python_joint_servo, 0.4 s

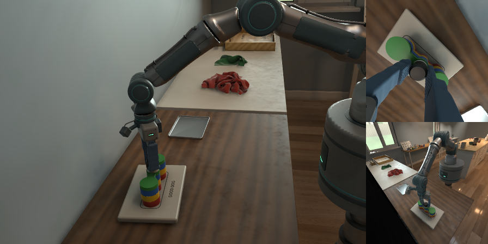R joints -22 61 65 0 54 163, 686 262 122, 0 0 -100, 64 -77 1, 37. Torso joints 272. Base. Camera 233 1086 725, 33 -83 -45, -94 -35 -6
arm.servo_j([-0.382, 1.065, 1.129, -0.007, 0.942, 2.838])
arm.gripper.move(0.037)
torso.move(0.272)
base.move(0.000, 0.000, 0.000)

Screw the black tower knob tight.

arm.servo_j([-0.382, 1.065, 1.129, -0.008, 0.944, 2.848])
arm.gripper.move(0.070)
